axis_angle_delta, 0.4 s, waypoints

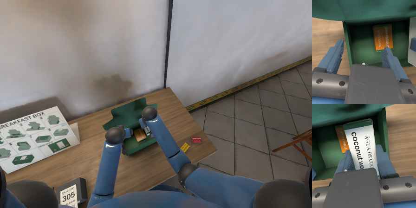R 504 58 148, 25 12 -96, 45 -89 0, 46. L 439 192 167, 47 7 -88, 17 -98 2, 78. Base. Camera 105 0 880, 62 0 -79, 0 -100 0

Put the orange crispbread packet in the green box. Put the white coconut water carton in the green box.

right position: 1.0 0.0 -6.2; rotation: -0.44 0.90 0.00 5.4; gripper: 3.6
left position: 0.0 0.0 0.0
base: 0.0 0.0 0.0
